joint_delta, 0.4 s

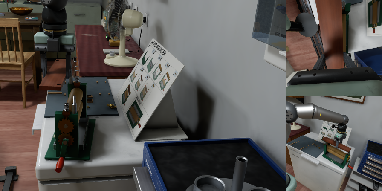R joints 34 17 0 87 0 75 -116, 459 -285 236, 0 -1 -100, 99 -14 0, 57. Torso joints 459. Base. Camera 489 -1316 563, 21 91 -36, 98 -21 6

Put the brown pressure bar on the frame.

R518531533459497516513490 B500500500
